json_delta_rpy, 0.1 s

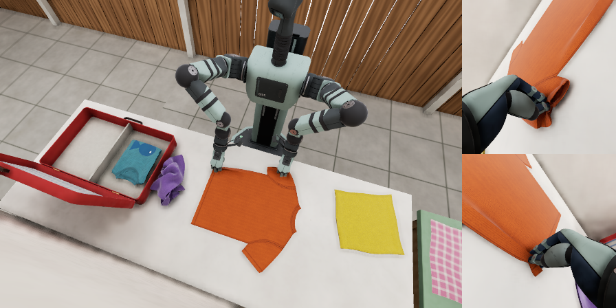R 488 -125 14, 0 1 -100, 100 1 0, 0, tips 12 33 106, 18 45 106, 4 44 105, -11 38 102. L 408 154 13, 0 0 -100, -100 -1 0, 0, tips 13 -30 104, 18 -40 105, 3 -39 104, -10 -38 103. Base. Camera 949 102 1082, -45 -17 -87, -34 94 0

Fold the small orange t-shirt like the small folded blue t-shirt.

{"left": {"middle": {"middle_x": 0.2, "middle_y": 1.1, "middle_z": -0.2}}}
